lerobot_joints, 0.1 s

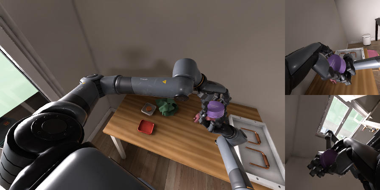R joints 24 15 -19 54 -36 108 -86, 511 -84 323, 1 36 93, -54 79 -30, 63, tips 17 8 124, 27 87 125, 6 87 125, -14 43 56. L joints 52 48 -51 125 54 -54 42, 511 -70 356, 0 -35 -94, -69 68 -25, 63, tips 18 -7 124, 27 -86 125, 6 -87 125, -15 -75 120. Torso joints 763. Camera 119 42 718, 59 35 -73, 52 -86 0
{"right_j1.pos": 23.5, "right_j2.pos": 14.7, "right_j3.pos": -19.4, "right_j4.pos": 53.5, "right_j5.pos": -36.0, "right_j6.pos": 108.0, "right_j7.pos": -85.9, "right_grip.pos": 65, "right_thumb_x.pos": 16.6, "right_thumb_y.pos": 8.1, "right_thumb_z.pos": 123.8, "right_index_x.pos": 27.2, "right_index_y.pos": 87.1, "right_index_z.pos": 124.6, "right_middle_x.pos": 5.6, "right_middle_y.pos": 87.4, "right_middle_z.pos": 124.5, "right_ring_x.pos": -13.5, "right_ring_y.pos": 42.6, "right_ring_z.pos": 56.0, "left_j1.pos": 52.4, "left_j2.pos": 47.8, "left_j3.pos": -51.3, "left_j4.pos": 124.8, "left_j5.pos": 54.0, "left_j6.pos": -53.9, "left_j7.pos": 42.4, "left_grip.pos": 65, "left_thumb_x.pos": 18.3, "left_thumb_y.pos": -6.9, "left_thumb_z.pos": 123.6, "left_index_x.pos": 27.1, "left_index_y.pos": -85.5, "left_index_z.pos": 124.6, "left_middle_x.pos": 5.6, "left_middle_y.pos": -86.6, "left_middle_z.pos": 124.7, "left_ring_x.pos": -15.1, "left_ring_y.pos": -75.1, "left_ring_z.pos": 120.4, "t1.pos": 763.4}

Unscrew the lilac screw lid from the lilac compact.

{"right_j1.pos": 23.4, "right_j2.pos": 14.8, "right_j3.pos": -19.4, "right_j4.pos": 53.8, "right_j5.pos": -36.1, "right_j6.pos": 108.1, "right_j7.pos": -86.0, "right_grip.pos": 50, "right_thumb_x.pos": 21.2, "right_thumb_y.pos": 63.8, "right_thumb_z.pos": 105.0, "right_index_x.pos": 25.4, "right_index_y.pos": 58.4, "right_index_z.pos": 119.8, "right_middle_x.pos": 5.6, "right_middle_y.pos": 59.5, "right_middle_z.pos": 117.4, "right_ring_x.pos": -13.4, "right_ring_y.pos": 42.6, "right_ring_z.pos": 55.9, "left_j1.pos": 51.7, "left_j2.pos": 43.4, "left_j3.pos": -52.1, "left_j4.pos": 126.1, "left_j5.pos": 41.1, "left_j6.pos": -66.1, "left_j7.pos": 63.7, "left_grip.pos": 50, "left_thumb_x.pos": 24.0, "left_thumb_y.pos": -62.1, "left_thumb_z.pos": 105.7, "left_index_x.pos": 24.1, "left_index_y.pos": -50.5, "left_index_z.pos": 116.6, "left_middle_x.pos": 5.6, "left_middle_y.pos": -67.1, "left_middle_z.pos": 120.5, "left_ring_x.pos": -15.1, "left_ring_y.pos": -79.1, "left_ring_z.pos": 121.4, "t1.pos": 763.7}
